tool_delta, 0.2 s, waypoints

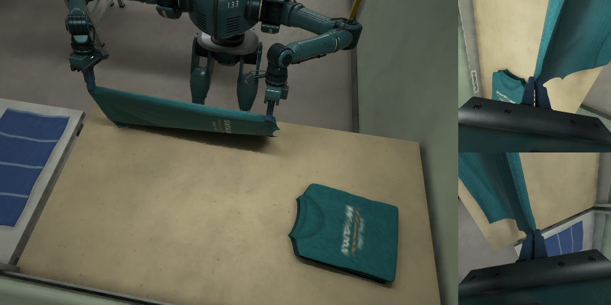R -488 852 732, -8 92 -39, -19 -40 -90, 4. L 139 852 600, -7 91 -41, 20 41 89, 4. Base. Camera 1934, 0 88 48, 100 -1 0

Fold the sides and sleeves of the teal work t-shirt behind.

R500512524502500501496 L499488525497500500502 B500500500
